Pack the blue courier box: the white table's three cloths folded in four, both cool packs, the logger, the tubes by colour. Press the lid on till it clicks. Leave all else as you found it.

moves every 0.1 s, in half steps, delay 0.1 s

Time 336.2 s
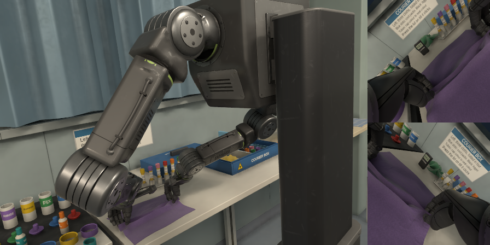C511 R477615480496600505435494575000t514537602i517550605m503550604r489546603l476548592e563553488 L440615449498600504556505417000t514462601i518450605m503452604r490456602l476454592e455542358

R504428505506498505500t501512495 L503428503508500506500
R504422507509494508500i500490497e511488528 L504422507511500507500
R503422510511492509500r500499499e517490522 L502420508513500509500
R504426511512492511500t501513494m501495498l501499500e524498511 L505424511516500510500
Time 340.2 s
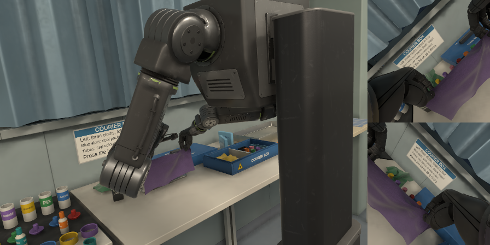C511 R493583526484597517432477569000t514537602i517550605m504549605r489545602l477547592e592541506 L456583495488597521553524419000t514462601i518450605m503452604r490456602l476454592e461553392

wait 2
R501506498 L501504498
R501514498 L501512498
R499526498502500501500 L501524498
R499534498 L503534497500502500500
R504540493503500503500 L506540494
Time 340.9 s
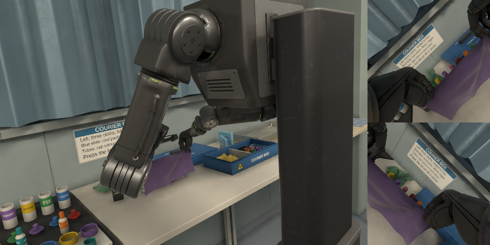C511 R493585527483597517432476569000t514537602i517550605m504549605r489545602l477547592e592542505 L456585495488597521553524419000t514462601i518450605m503452604r490456602l476454592e462553392

R509544487503500503500 L511542488502502501500
R516542478504500505500 L517542480503500503500
R523542472506500505500 L523542472506500505500
R526540469506500505500 L526542467506500505500
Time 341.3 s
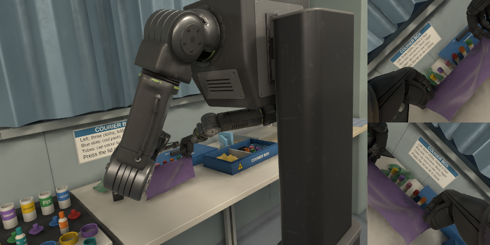C511 R494592525482597519432474569000t514537602i517550605m504549605r489545602l477547592e594544501 L457592494487597522552525418000t514462601i518450605m503452604r490456602l476454592e465555389

R528540468506500505500 L527540467506500505500
R526540469 L526540467506500505500
R526540469504500505500 L526540469505500503500e522508470
R526540469504500505500e519510473 L526540469505500503500e522506470
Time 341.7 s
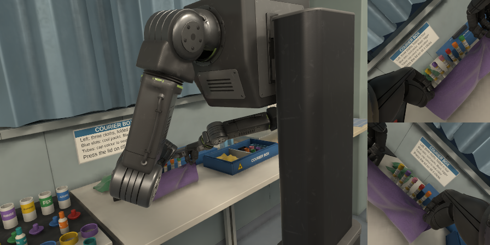C511 R498598520479596521433471568000t514537602i517550605m504549605r489545602l477547592e597547496 L461598489485596525552529419000t514462601i518450605m503452604r490456602l476454592e469556384

R526540469506500505500e519510473 L526538469507500502500e523506472
R527538467506500505500 L527538467507500504500
R527538467506500505500 L527538467507500504500
R529536466506500505500 L527536467506500505500
